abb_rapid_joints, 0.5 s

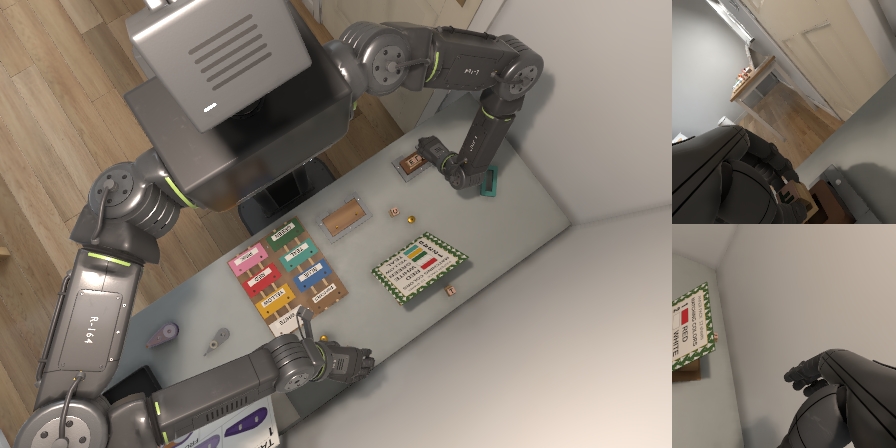R joints 105 45 -124 123 -126 37 -127, 457 -85 343, 0 0 -100, 72 69 0, 81, tips 13 -10 103, 18 89 104, 3 90 105, -11 90 102, -24 88 86. L joints 42 63 -107 86 -89 73 21, 163 409 61, -19 -1 -98, 98 -2 -19, 14, tips 13 -25 104, 20 -52 105, 5 -51 105, -8 -34 48, -18 -34 43. Torso joints 880. Base. Camera 326 -28 1162, -12 8 -99, 55 84 1
T_ROB_R: MoveAbsJ [105.3,44.9,-124.1,123.2,-126.1,36.6,-126.6], vmax, fine, tool0;
T_ROB_R: g_MoveTo 80.6;
T_ROB_R: Set_thumb [12.5,-10.4,103.3];
T_ROB_R: Set_index [17.7,89.0,104.3];
T_ROB_R: Set_middle [3.3,89.6,105.3];
T_ROB_R: Set_ring [-10.5,89.9,102.2];
T_ROB_R: Set_little [-23.7,87.9,85.7];
T_ROB_L: MoveAbsJ [41.8,63.5,-106.8,85.7,-89.3,73.3,20.8], vmax, fine, tool0;
T_ROB_L: g_MoveTo 13.9;
T_ROB_L: Set_thumb [13.0,-25.2,104.3];
T_ROB_L: Set_index [20.0,-52.0,105.1];
T_ROB_L: Set_middle [4.8,-51.3,105.5];
T_ROB_L: Set_ring [-8.1,-34.4,47.9];
T_ROB_L: Set_little [-18.0,-34.4,43.3];
Set_torso [879.7];
Set_base [0.0,0.0,0.0];

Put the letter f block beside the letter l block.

T_ROB_R: MoveAbsJ [105.4,44.9,-124.1,123.2,-126.0,36.7,-126.7], vmax, fine, tool0;
T_ROB_R: Set_thumb [12.5,-10.3,103.3];
T_ROB_R: Set_ring [-10.6,89.9,102.2];
T_ROB_L: MoveAbsJ [42.0,60.7,-108.9,82.1,-88.0,71.6,19.8], vmax, fine, tool0;
T_ROB_L: g_MoveTo 0.1;
T_ROB_L: Set_thumb [14.1,-43.1,98.3];
T_ROB_L: Set_index [18.8,-43.6,102.4];
T_ROB_L: Set_middle [4.5,-42.4,101.5];
T_ROB_L: Set_ring [-8.2,-34.1,48.4];
T_ROB_L: Set_little [-17.8,-34.4,43.3];
Set_base [0.1,0.0,0.0];
